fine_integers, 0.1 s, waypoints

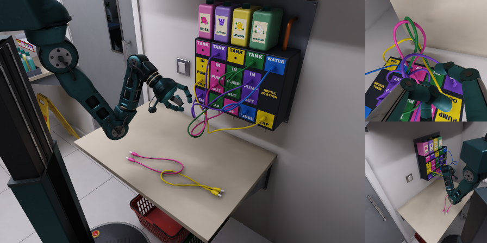R 480 41 1198, 68 7 -73, -12 99 -1, 36, tips 0 29 106, 22 13 152, -22 12 152. Base. Camera 338 -815 1713, 12 82 -56, 99 -16 -2
48006,4128,119754,-1422,23914,451,3650,0,2943,10628,2193,1266,15198,-2155,1244,15249,0,0,0

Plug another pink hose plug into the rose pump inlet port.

45986,5241,117180,-2796,24610,774,3764,0,3033,10538,2287,1294,15184,-2203,1245,15184,21,0,13
